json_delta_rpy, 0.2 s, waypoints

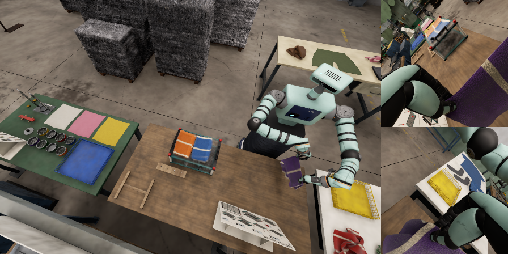R 385 29 1120, 1 0 -100, -1 100 0, 4, tips 13 24 105, 18 40 105, 2 41 106. L 557 31 1120, -1 0 -100, -4 100 0, 1, tips 12 -30 104, 15 -43 106, 4 -44 105. Base. Camera 1000 -600 2125, -51 -14 -85, -31 95 2

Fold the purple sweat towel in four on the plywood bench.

{"right": {"position": {"x": 1.3, "y": -0.1, "z": 17.6}, "rotation": {"roll": 0.0, "pitch": 0.6, "yaw": -0.2}, "grip": 0.00, "thumb": {"thumb_x": 1.7, "thumb_y": 23.7, "thumb_z": -8.2}, "index": {"index_x": -2.2, "index_y": -14.6, "index_z": -7.3}, "middle": {"middle_x": 1.7, "middle_y": -8.1, "middle_z": -4.3}}, "left": {"position": {"x": 1.6, "y": -0.2, "z": 17.4}, "rotation": {"roll": 0.1, "pitch": -0.2, "yaw": -0.3}, "grip": 0.00, "thumb": {"thumb_x": 3.0, "thumb_y": -21.3, "thumb_z": -8.9}, "index": {"index_x": 1.4, "index_y": 15.2, "index_z": -6.8}, "middle": {"middle_x": 0.3, "middle_y": 6.4, "middle_z": -3.2}}, "base": {"forward": 0.7, "left": 0.7, "turn_left": 0.0}}
